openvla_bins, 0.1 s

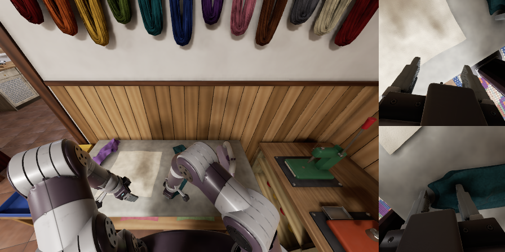R -107 375 722, -18 63 75, 46 -62 64, 53. L -303 342 651, 17 63 76, 71 45 -54, 80. Base. Camera 1626, 0 -77 -63

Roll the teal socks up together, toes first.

128 127 129 128 128 128 145 128 128 128 128 128 128 217 128 128 128
